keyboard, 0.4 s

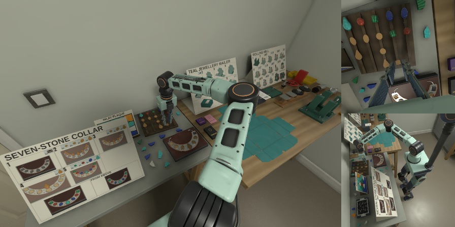R -21 642 622, 0 100 1, 88 -1 47, 24. Base. Head -29 43. Camera 1556, 0 68 73, 100 0 0

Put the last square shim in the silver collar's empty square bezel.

> f2 w1
